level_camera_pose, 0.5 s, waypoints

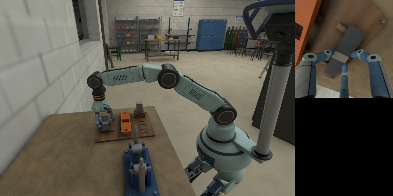R -246 485 730, 1 100 1, -97 2 -24, 41, tips 0 -34 146, 21 15 145, -21 15 145. Base. Camera 516, 0 41 91, 100 0 0
R439621432501600501403502476041t500500500i500500500m500500500 B500500500

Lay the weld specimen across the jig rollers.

R444609424501600501403501477026t500515496i497488498m501489498
